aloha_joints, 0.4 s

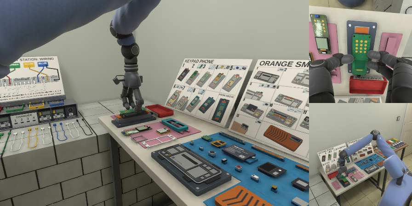R joints 120 17 -111 108 -69 23 100, 689 39 53, 0 2 -100, 17 98 2, 34, tips 0 -29 158, 15 27 160, -15 27 160. Torso joints 459. Base. Camera 210 -686 303, 62 74 -25, 76 -65 -3
[2.090, 0.296, -1.937, 1.883, -1.204, 0.401, 1.749, 0.22, 0.000, -0.029, 0.158, 0.015, 0.027, 0.160, -0.015, 0.027, 0.160, 0.459, 0.000, 0.000, 0.000]

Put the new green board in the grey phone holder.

[2.084, 0.296, -1.940, 1.882, -1.203, 0.395, 1.749, 0.20, 0.000, -0.028, 0.158, 0.015, 0.025, 0.160, -0.015, 0.026, 0.160, 0.460, 0.000, 0.000, 0.000]
